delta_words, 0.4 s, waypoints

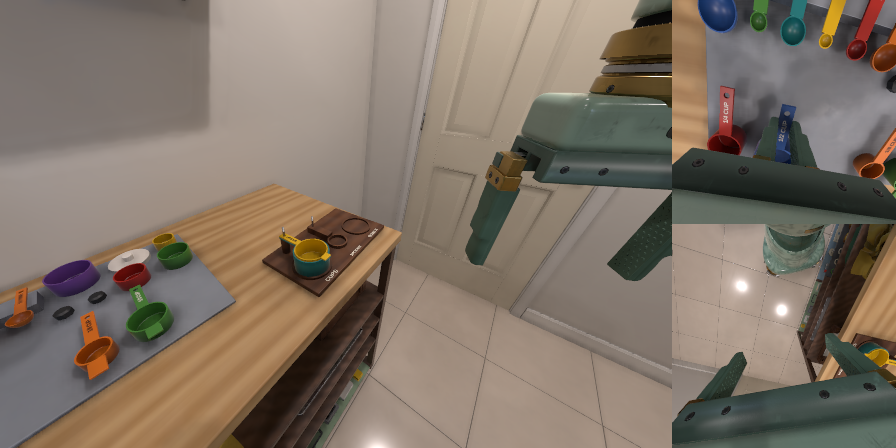R 188 131 148, 0 100 0, -99 0 15, 110. L -577 343 98, 0 100 0, 67 0 74, 17. Base. Camera 409, 0 55 83, 100 0 0

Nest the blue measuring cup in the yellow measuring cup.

R right 0 L up 37 tipaway 0 close 17 B500500500
